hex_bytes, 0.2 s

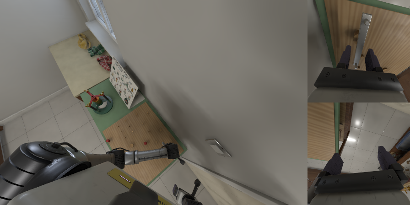R 172 758 -269, 0 100 0, 89 0 -46, 94. L 111 844 -41, 0 100 0, -80 -1 -60, 40. Base. Head 27 68. Camera 961, 0 93 38, 100 0 0

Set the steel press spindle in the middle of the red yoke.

8008008008008008000008378018B280080080092D800800800800800
